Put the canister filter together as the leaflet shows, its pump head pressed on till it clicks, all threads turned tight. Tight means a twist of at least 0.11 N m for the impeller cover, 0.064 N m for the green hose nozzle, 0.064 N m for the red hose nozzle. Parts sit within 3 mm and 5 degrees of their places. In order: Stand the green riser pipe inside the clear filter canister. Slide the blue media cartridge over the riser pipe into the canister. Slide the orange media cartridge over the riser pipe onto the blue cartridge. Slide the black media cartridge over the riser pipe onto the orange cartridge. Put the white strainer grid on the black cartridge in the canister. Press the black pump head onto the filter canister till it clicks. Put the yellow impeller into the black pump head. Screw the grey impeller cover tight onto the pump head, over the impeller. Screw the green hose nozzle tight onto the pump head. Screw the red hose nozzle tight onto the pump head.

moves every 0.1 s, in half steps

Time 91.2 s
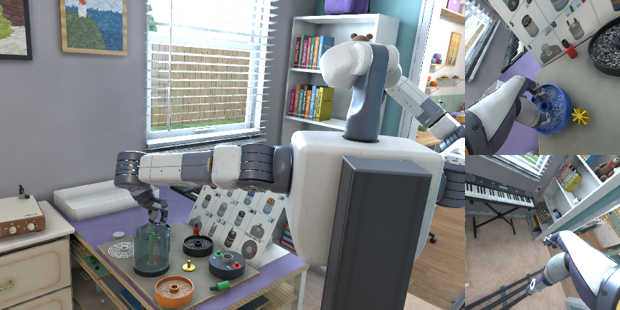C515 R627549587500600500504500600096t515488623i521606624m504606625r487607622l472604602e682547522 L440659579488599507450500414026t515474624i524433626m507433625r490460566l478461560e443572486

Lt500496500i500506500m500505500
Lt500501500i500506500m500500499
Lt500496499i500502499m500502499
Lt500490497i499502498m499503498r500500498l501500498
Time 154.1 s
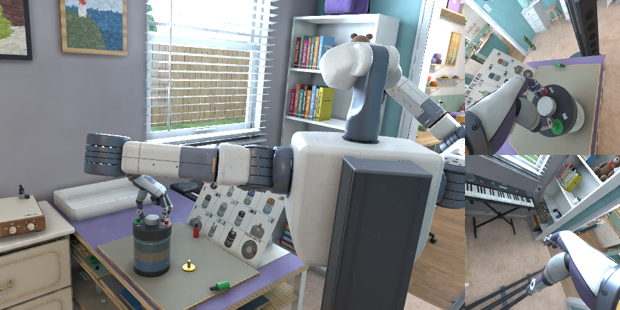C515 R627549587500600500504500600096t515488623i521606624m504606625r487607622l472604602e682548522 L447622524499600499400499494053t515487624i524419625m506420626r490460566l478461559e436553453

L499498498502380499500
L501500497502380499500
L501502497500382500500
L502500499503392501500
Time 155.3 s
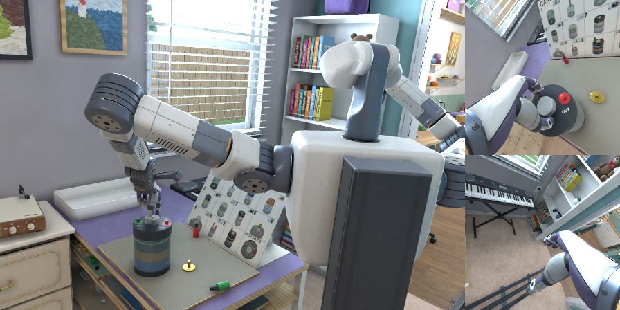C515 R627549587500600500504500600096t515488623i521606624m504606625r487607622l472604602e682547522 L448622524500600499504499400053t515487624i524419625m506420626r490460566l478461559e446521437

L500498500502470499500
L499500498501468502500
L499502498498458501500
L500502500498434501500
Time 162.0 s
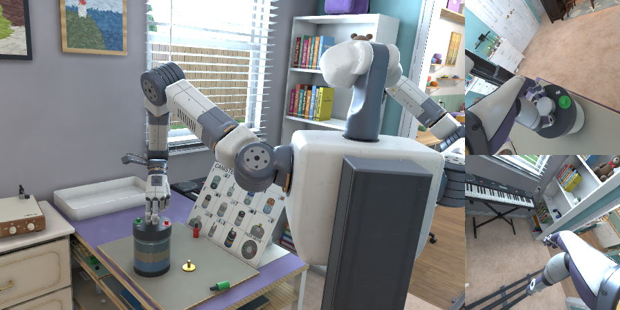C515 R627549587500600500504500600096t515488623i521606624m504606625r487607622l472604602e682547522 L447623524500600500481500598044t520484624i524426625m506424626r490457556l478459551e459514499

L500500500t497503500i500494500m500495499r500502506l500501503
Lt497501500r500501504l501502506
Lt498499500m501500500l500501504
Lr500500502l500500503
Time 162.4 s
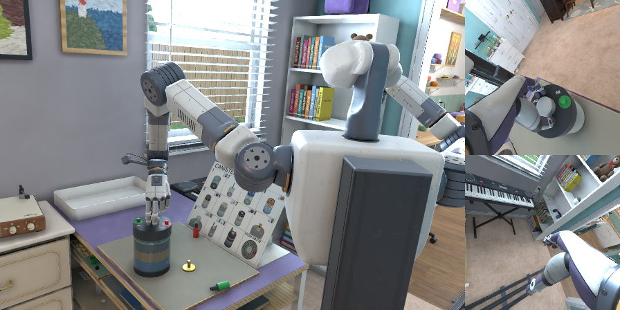C515 R627549587500600500504500600096t515488623i521606624m504606625r487607622l472604602e682547522 L447623524500600500481500598052t516487624i524420625m506419625r490459561l478460556e459514499

L500494500500496500500t499500500l500500502
L501474502498480504500t499500500r500500502
L504452500495460508500r500500502
L519442493491436512500r500500502l501500501e499476472
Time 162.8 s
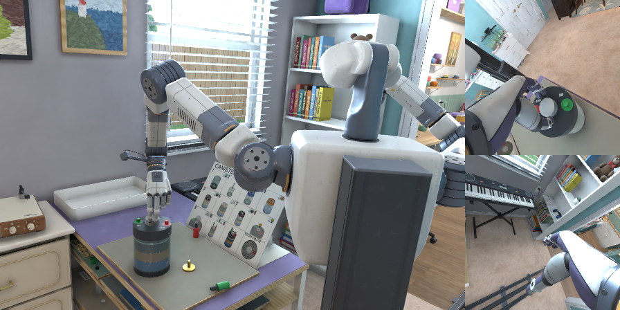C515 R627549587500600500504500600096t515488623i521606624m504606625r487607622l472604602e682547522 L448618524498600498468501595052t515487624i524420625m507419626r490459563l478460558e460512497

L536446483488416514500t500495500i500505500m500505500r500501503l501500501e488480458
L556468473482406513500
L567492468480402510500t500495500i500505500m500505500
L571514466479404508500t500496500i500504500m500505500
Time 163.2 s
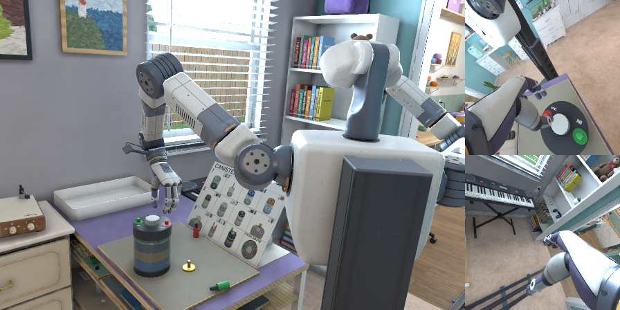C515 R627549587500600500504500600096t515488623i521606624m504606625r487607622l472604602e682547522 L457611518494599484419504559043t515482624i524425625m507424626r490460566l479461559e459508490

L569526467479404504500t500496500i500504500
L565534468478404499500i500501500m500502499
L562540467479402496500i500501500m500501500e481508469
L556546468480404494500t500496499i500502500m500503499r500500499e475514463
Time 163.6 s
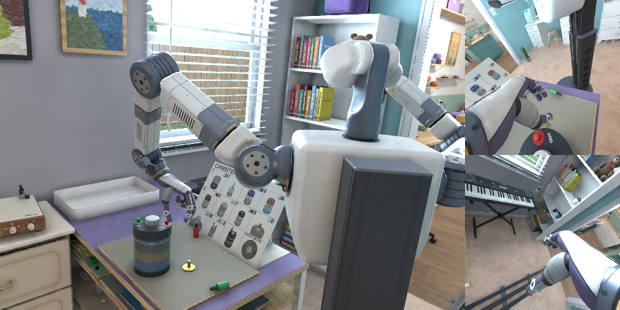C515 R627549587500600500504500600096t515488623i521606624m504606625r487607622l472604602e682547522 L471617511509595470400507494036t516479624i524427625m507428625r490460566l479461559e456508485

L553550468482406490500t499500500i500499500m500499500r501500500e468522452
L551554469484406486500i500500501m500499500e459534441
L550558467487404482500e457540430
L547560466490404480500i500501500
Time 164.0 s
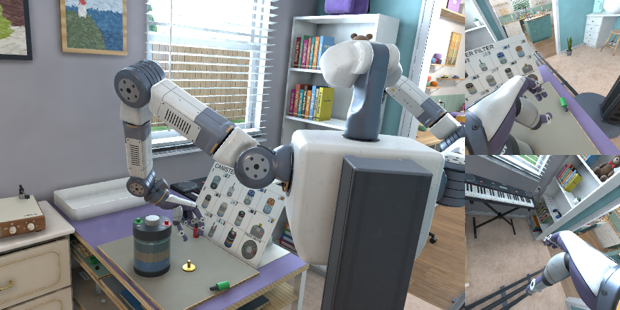C515 R627549587500600500504500600096t515488623i521606624m504606625r487607622l472604602e682547522 L481626506533590471421510440035t515478624i524427626m507428625r491460566l479460559e448514474

L546562465492406479500r499500500
L542562470495410480500
L541562471497414480500
L539562472502416480500
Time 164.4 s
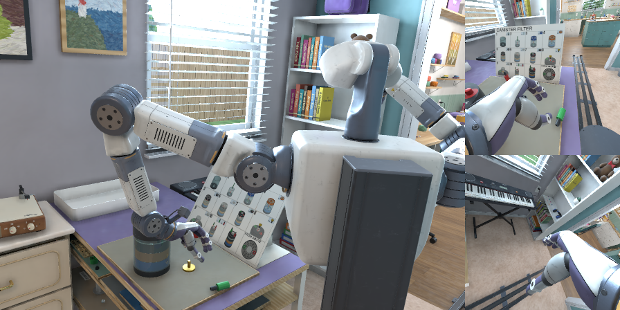C515 R627549587500600500504500600096t515488623i521606624m504606625r487607622l472604602e682547522 L493640500559581501481515403035t515479624i524429625m507428625r490460566l479460559e440529458

L539564472505414481500
L534564472505420485500
L528558473505428490500
L518542480504450495500
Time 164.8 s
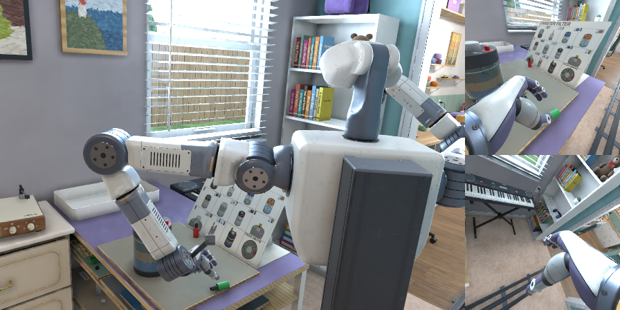C515 R627549587500600500504500600096t515488623i521606624m504606625r487607622l472604602e682547522 L500651496558573537536517408035t515479624i524428625m507428625r490460566l479460559e436555459

L509522488502474499500
hold
hold
hold
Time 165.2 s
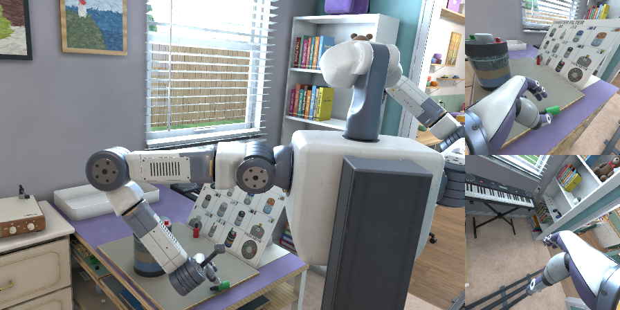C515 R627549587500600500504500600096t515488623i521606624m504606625r487607622l472604602e682547522 L501654495554572544547517413035t515479624i524429625m507428625r490460566l479460559e436563460

L504516507
L509530511
L513538513500498500500
L510534513t500495500i500505500m500505500
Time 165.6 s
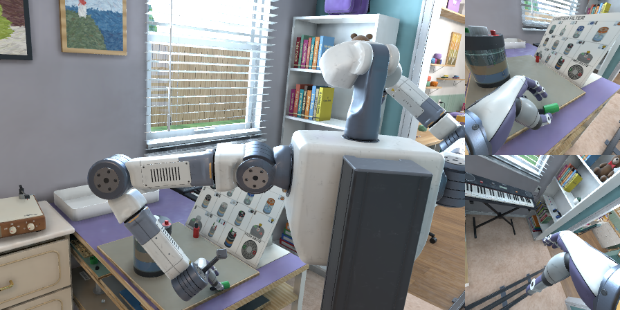C515 R627549587500600500504500600096t515488623i521606624m504606625r487607622l472604602e682547522 L503659496554572544547517414035t515479624i524429625m507428625r490460566l479460559e437568461

L509530511
L507524507t500495500i500505500m500505500
L507514503t500495500i500505500m500505500
L503506501t500495500i500505500m500505500
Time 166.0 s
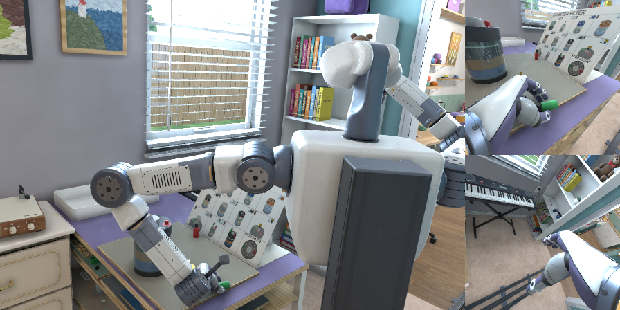C515 R627549587500600500504500600096t515488623i521606624m504606625r487607622l472604602e682547522 L504664498553572544548517414022t515472624i524435625m507435625r490460566l479460559e438573462

Lt500495500i500505500m500505500
Lt500496500i500505500m500505500
Lt500499500i500501500m500501500
Lt500494498i499502499m500502499r500500499
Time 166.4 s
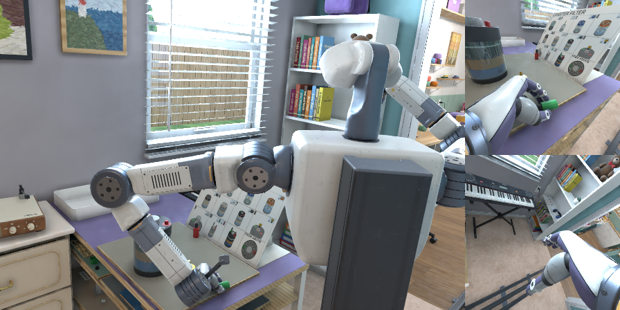C515 R627549587500600500504500600096t515488623i521606624m504606625r487607622l472604602e682547522 L504664498553572544548518414018t515471625i524438626m507437626r490460566l479460559e438574462

Lt501489497i499504499m499504498r500500497l500500498
Lt501487496i499505498m499506497
Lr500500497l501500497
Li499507498m500507498r500500497
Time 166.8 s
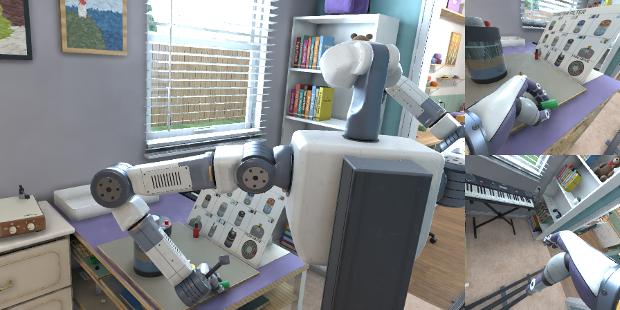C515 R627549587500600500504500600096t515488623i521606624m504606625r487607622l472604602e682547522 L504664498553572544548517414016t515469624i524438625m506437625r490460563l479460557e438574462

L498494501500502500500l501499498
L495470503495514508500r500500497l500500498
L489442509491530515500
L471416518487550529500i499505498r500499497l500500498
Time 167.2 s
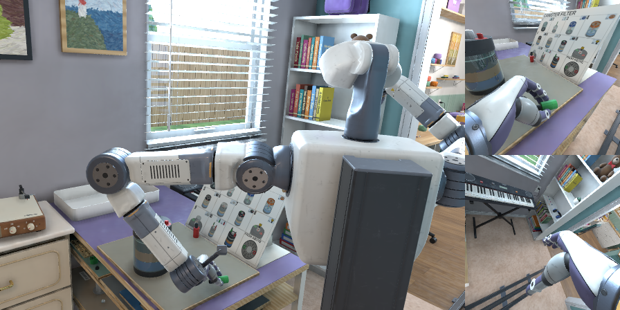C515 R627549587500600500504500600096t515488623i521606624m504606625r487607622l472604602e682547522 L503658498553576537538517409016t515469624i524439625m506437626r490460560l479460554e437564461

L455404525487566541500
L441400529490574548500r500499498l500499498
L436404530495576550500e544332464
L432412527502574550500e553354498
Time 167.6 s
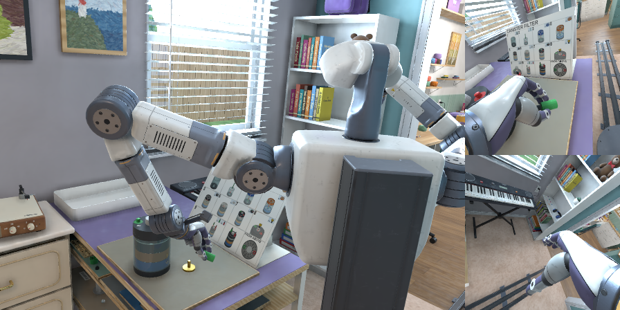C515 R627549587500600500504500600096t515488623i521606624m504606625r487607622l472604602e682547522 L490637503534594507480514403016t515469624i524439625m506437626r490459557l478459552e441528452

L434418526507572550500r500499499l500499499e562366537
L436420525514574546500
L434418526522578543500
L432418523528580539500r500499499
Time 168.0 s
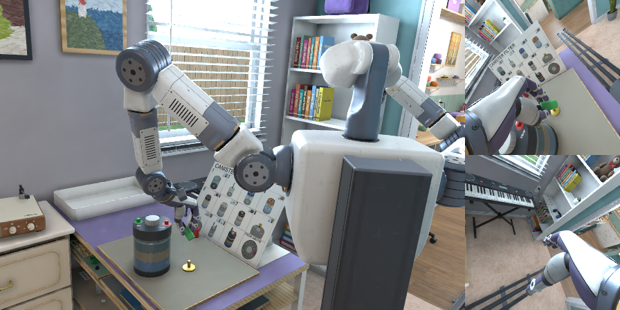C515 R627549587500600500504500600096t515488623i521606624m504606625r487607622l472604602e682547522 L476621509505600508430509429016t515469624i524439625m506437626r490459557l478458551e455502461

L426420521535580535500
L417428522541580529500
L407440524545580524500
L397458527548582517500e466534483
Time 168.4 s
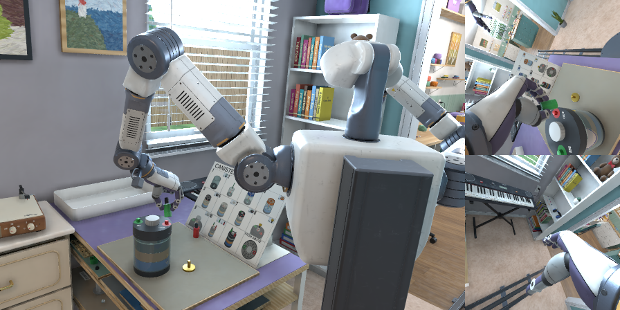C515 R627549587500600500504500600096t515488623i521606624m504606625r487607622l472604602e682547522 L458607515497593537402505479016t515469624i524439625m506437626r490458556l478458551e461495460

L389476530548582510500e441566492
L387496534549582503500e421600501
L390514534549580496500e413632511
L419536524542568493500e426634517
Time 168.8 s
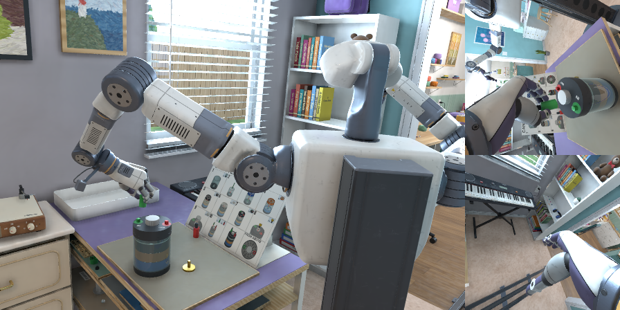C515 R627549587500600500504500600096t515488623i521606624m504606625r487607622l472604602e682547522 L437606522525576560407502537016t515469624i524439625m506437626r490458556l478458551e447513460

L460554511531550490500
L490542503517530494500
L503520501
hold
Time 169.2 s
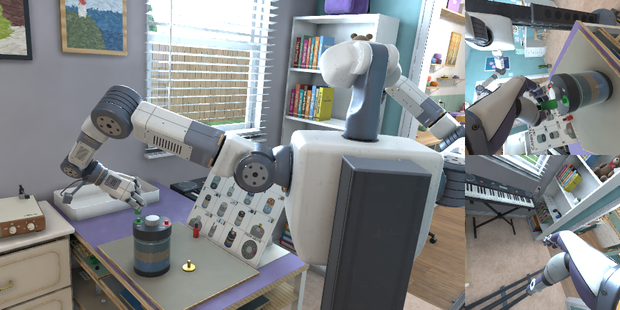C515 R627549587500600500504500600096t515488623i521606624m504606625r487607622l472604602e682547522 L435612523539568562415500553016t515469624i524439625m506437626r490458556l478458551e440529462

hold
hold
L498516501
L498528501499500503500
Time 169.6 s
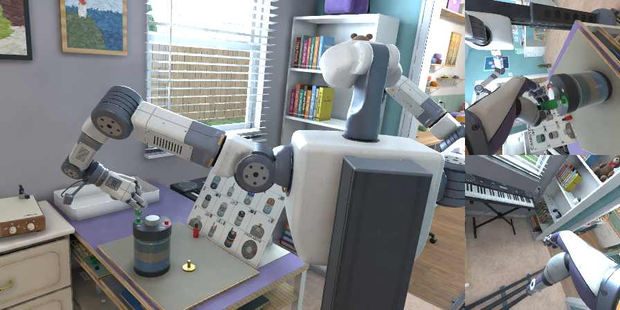C515 R627549587500600500504500600096t515488623i521606624m504606625r487607622l472604602e682547522 L435614523539568562415500553016t515469624i524439625m506437626r490458556l478458551e440529462

L500530500
L500522500
L500516500
L500514500
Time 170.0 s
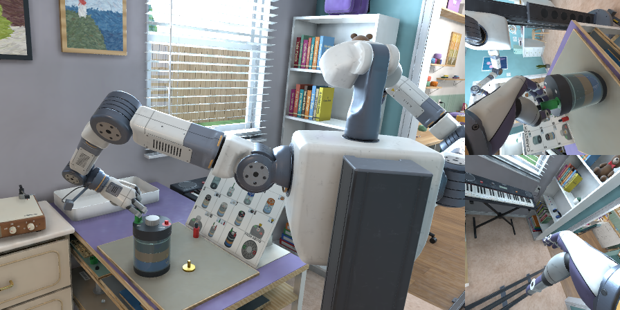C515 R627549587500600500504500600096t515488623i521606624m504606625r487607622l472604602e682547522 L435618523538569562415499553016t515469624i524439625m506437626r490458556l478458551e439533463

hold
Lt499488497m500507497r499499500
hold
hold
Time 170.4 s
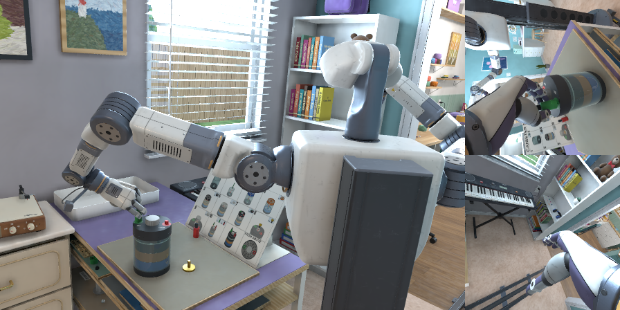C515 R627549587500600500504500600096t515488623i521606624m504606625r487607622l472604602e682547522 L435619523538569562415499553016t515469624i524439625m507438625r490457556l478458551e439533463

Lt500492498i499503499m500504498
Lt500498500i500501500m500501500
Lt500501500i500498500m500498500
Lt500504500i500496500m500497500
Lt500506500i500493500m500493500r500501501l500500501
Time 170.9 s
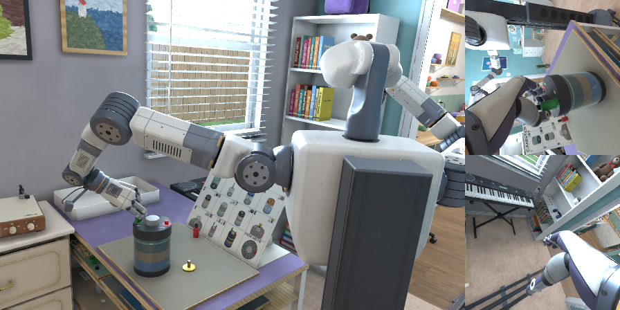C515 R627549587500600500504500600096t515488623i521606624m504606625r487607622l472604602e682547522 L435619523538569562415499553021t514472625i524436625m507435625r490457556l478458551e439533463

Lt501509500i500491500m500491500r501502503l501502503
Lt501506500m500494500r501503504l500501503
Lt500503500r500501506l501502505
Ll500500503
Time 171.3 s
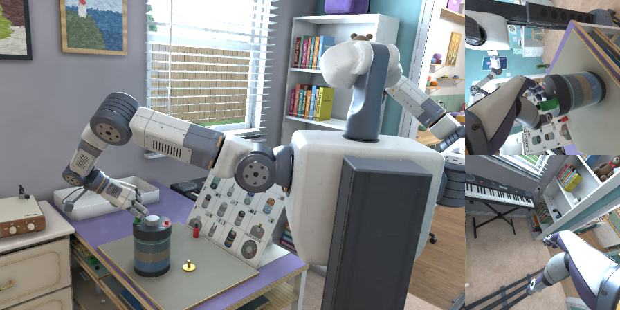C515 R627549587500600500504500600096t515488623i521606624m504606625r487607622l472604602e682547522 L435619523538569562415499553036t515479625i524428625m507428625r490460562l478460556e439533463

Lr500501503l500500503
Lt500499500r500500502l500500502
Lr500500502
L503498501495488503500r500500502
L508490502481454511500r500500502l501500501
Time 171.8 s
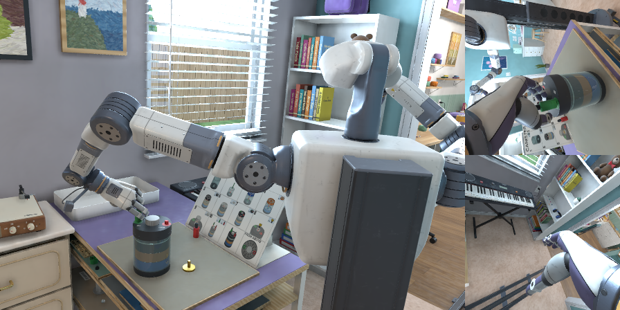C515 R627549587500600500504500600096t515488623i521606624m504606625r487607622l472604602e682547522 L435619523536570562414499551035t515478625i524428625m507428625r490460565l478460558e440532463

L514484503468420517500
L515480502462400514500
L516482504460390508500l500501501e556396496
L511488507466386502500e553412498
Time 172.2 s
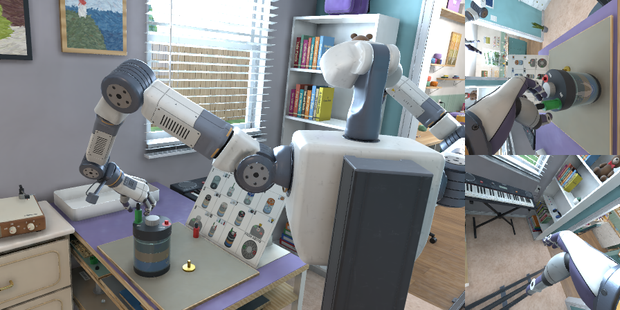C515 R627549587500600500504500600096t515488623i521606624m504606625r487607622l472604602e682547522 L436616524492585551401496491035t515478625i524428625m507428625r490460566l479461559e448511460

L508494509474384499500e545432494
L505498511482382497500e532456480
L503498512485382495500e518478468
L502498511487384494500
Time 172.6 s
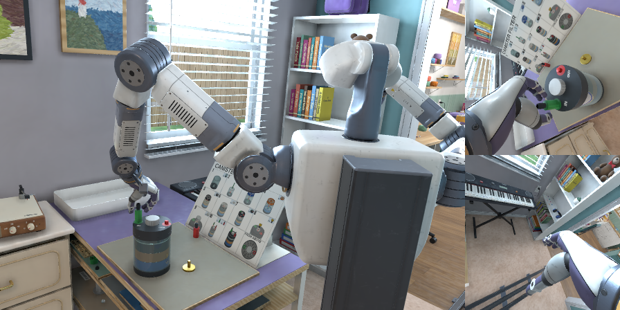C515 R627549587500600500504500600096t515488623i521606624m504606625r487607622l472604602e682547522 L436616524464592517438491422035t515478625i524428625m507428625r490460566l479461560e456501458

L499498510488386491500
L498500508491384489500
L494500509493384488500e455572464
L491498508496382486500e461562498
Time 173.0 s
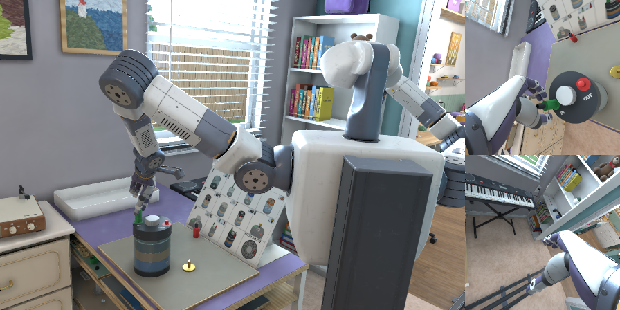C515 R627549587500600500504500600096t515488623i521606624m504606625r487607622l472604602e682547522 L437616524470594486502486401035t515478625i524428625m507428625r490460566l479461560e449511448

L490498506499382487500e471548525
L491500505501380486500e472548531
L489500502503380486500
L490500499506380487500
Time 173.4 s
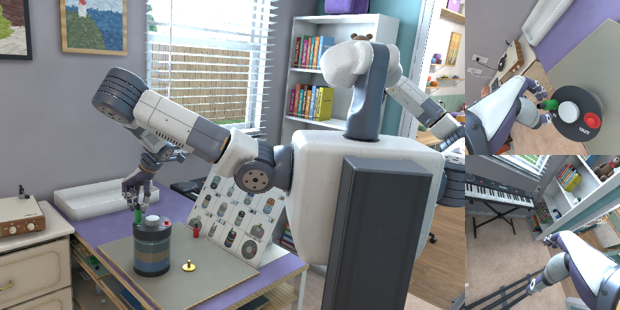C515 R627549587500600500504500600096t515488623i521606624m504606625r487607622l472604602e682547522 L436616525504596472579480442035t515478625i524428625m507428625r490460566l479461560e444520453

L490500495508380490500
L491500494511382491500
L494500494513380494500
L498502492513380499500
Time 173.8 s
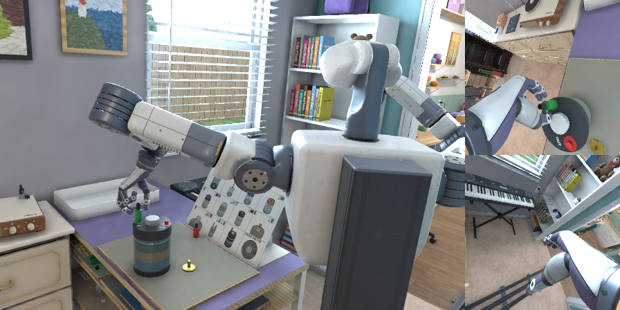C515 R627549587500600500504500600096t515488623i521606624m504606625r487607622l472604602e682547522 L436616524526596493595476517035t515478625i524428625m507428625r490460566l479461560e441528456

L502506492514380503500t500494500i500504500m499505500
L503510493513386506500
L504510495510400508500t500494500i500504500m500505500
L502506496504436507500t500495500i500504500m500505500
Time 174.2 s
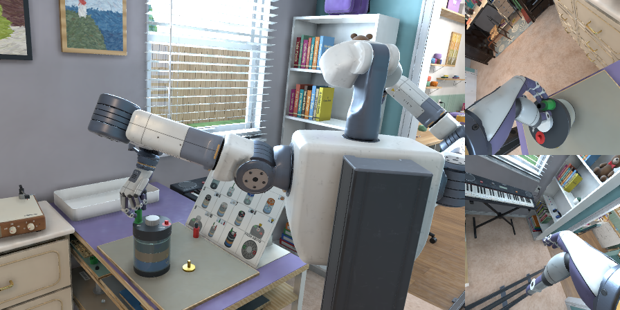C515 R627549587500600500504500600096t515488623i521606624m504606625r487607622l472604602e682547522 L436617524517597520557474578025t515473625i524432625m506433625r490460566l479461560e439533458

Lt500495500i500504500m500505500
Lt500495500i500504500m500505500
Lt500500499i500504500m500505500
Lt500501499i500504500m500500499
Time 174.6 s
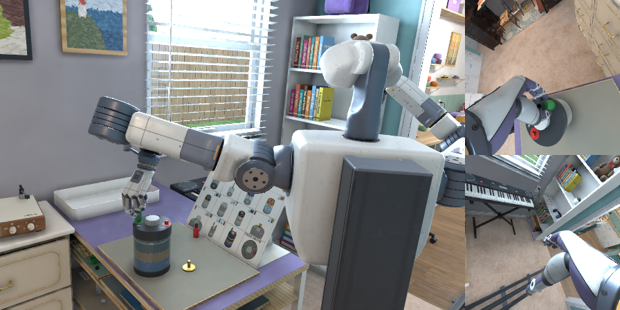C515 R627549587500600500504500600096t515488623i521606624m504606625r487607622l472604602e682547522 L436617524513597522548474584019t515470625i524436625m506437626r490460566l479461560e439534459

Li500505500m500500499
Lt500492499i500501500m500503499r500500499l500500499
L498500501500520500500t501485497i499502499m500506498r500500497l501500498
L497500502500550500500t501487498m500505499l501500497
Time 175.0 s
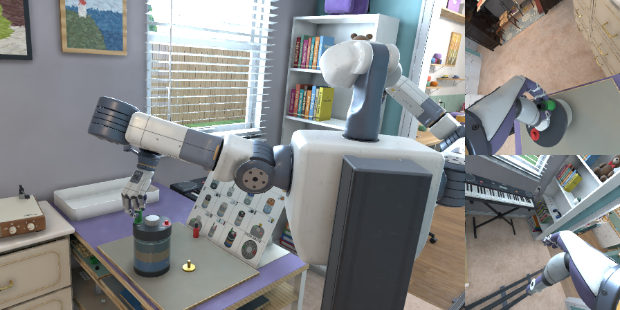C515 R627549587500600500504500600096t515488623i521606624m504606625r487607622l472604602e682547522 L436617524514597521552475582018t515470625i524438626m506437625r490460565l479461559e439534459

L498502504502582499500t501487497i499503499m500506498r500500497
L496502505502604499500t501487496i499504498m500507497r500500497l501500497
L496502505500616500500r500500497
L497502507500618500500r500500497l501499498
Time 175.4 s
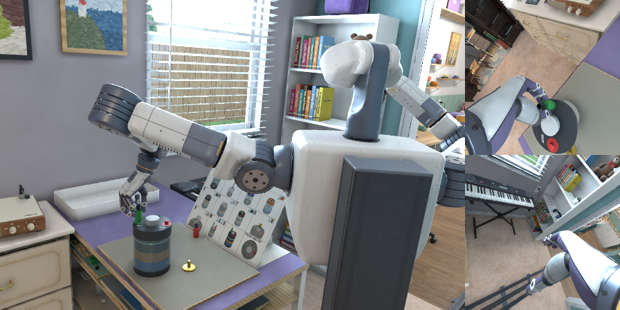C515 R627549587500600500504500600096t515488623i521606624m504606625r487607622l472604602e682547522 L436618524525597508591474532017t515470625i523438625m506437625r490460561l479461556e441526455

L500500507500618500500t501486496r500500497l500500498e520456471
L501500506502618499500i500503500l500500498
L501500506502614499500t501485496m500508498r500499497l500500498
L503500505500612500500t501484495i500505499m499509497l500499498
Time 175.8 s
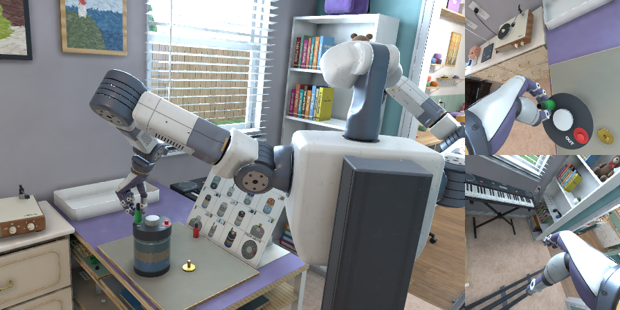C515 R627549587500600500504500600096t515488623i521606624m504606625r487607622l472604602e682547522 L436618524524596488586473457017t515470625i524438625m507437625r491460558l479461553e445519449

L503500505501606502500t501482495i499506498
L502502503501598502500t501485496i499505499r499499499l500499499
L502502503500594500500t500487497i499503499m500507497l500499499
L503500501500592500500t500486496i499504499m500508497r499499499e486544473
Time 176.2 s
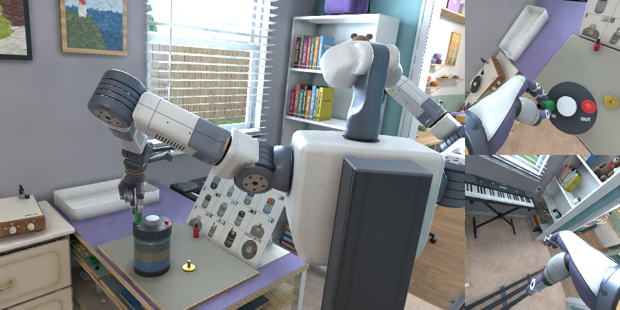C515 R627549587500600500504500600096t515488623i521606624m504606625r487607622l472604602e682547522 L436618524510597476538474411017t515470625i523438625m506438626r490459557l479459551e445520445

L503502501500592500500t500484495i499505498r500498499l500499499
L503502501500596500500t500485495
L504502500500602500500t500484495
L504502500497608499500t500483494m500509496
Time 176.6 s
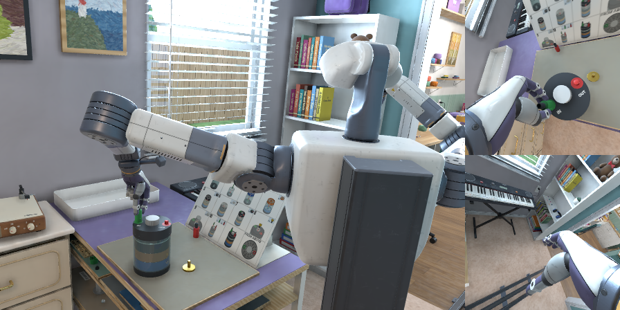C515 R627549587500600500504500600096t515488623i521606624m504606625r487607622l472604602e682547522 L436618524493597475476475406017t516469625i523438625m506437626r490457556l478458551e441531441

L503502498497614499500
L503502498498618501500t500483495
L502502496500620500500
L501502495498620501500
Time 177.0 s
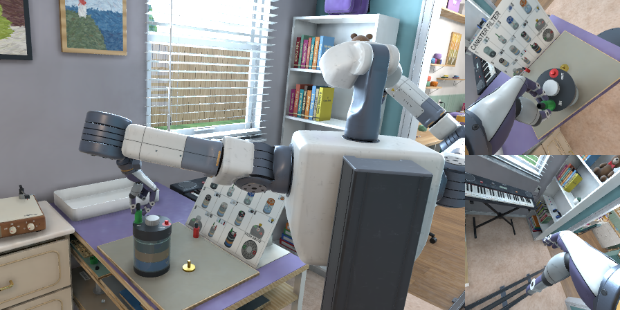C515 R627549587500600500504500600096t515488623i521606624m504606625r487607622l472604602e682547522 L436618524477597488416475452017t516470625i523438625m506437625r490457556l478458551e438541446

L501502495498618501500
L500502496498612501500t500488497i500504499m500507498
L500500496498582501500t500496499i500501500m500502499
L499500498497548502500t500501500i500499500m500499500
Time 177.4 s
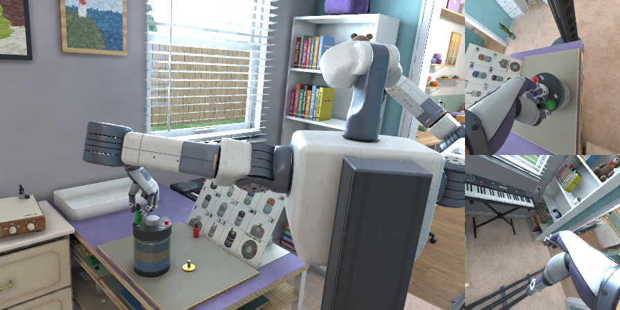C515 R627549587500600500504500600096t515488623i521606624m504606625r487607622l472604602e682547522 L436618524475597507405475520017t516470625i524438625m506437626r490457556l478458551e437546452

L500502500497522502500t500503500i500497500m500496500
Lt500506500i500495500m500494500
Lt499508499i500491500m500492500r500501502l500501501
Lt499505499i500495500m500495500r500502506l501502505
